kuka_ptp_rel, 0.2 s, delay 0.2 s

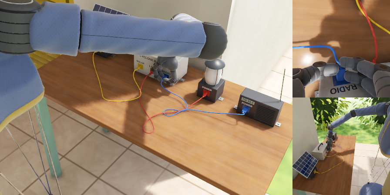R joints 76 40 -99 86 -59 -3 45, 818 -203 42, 6 23 -97, 0 97 23, 4, tips 0 -16 158, 15 5 160, -15 17 160. Torso joints 851. Base. Camera -352 -987 1068, 62 47 -63, 61 -79 2

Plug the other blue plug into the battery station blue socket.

PTP_REL {A1 -0.02, A2 -0.06, A3 -0.01, A4 -0.15, A5 0.00, A6 0.06, A7 -0.06}
GRIP(0.0)
